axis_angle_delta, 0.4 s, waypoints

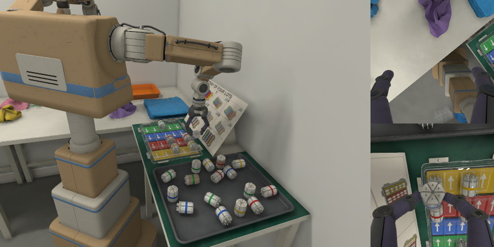R 281 -421 107, 0 0 -100, -55 83 0, 33, tips 0 -25 146, 0 25 146. L 413 229 373, 0 0 -100, 0 -100 0, 126, tips 0 75 146, 0 -74 147. Base. Camera -632 -662 634, 85 28 -45, 34 -94 5

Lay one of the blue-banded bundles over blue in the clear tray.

right position: 12.0 10.7 -0.9; rotation: 0.58 -0.79 0.21 25.8; gripper: 1.9; thumb: 0.0 1.3 -0.4; index: 0.0 -1.8 -0.6
left position: 0.0 0.0 0.0; rotation: -0.71 -0.70 -0.07 0.1
base: 0.0 0.0 0.0
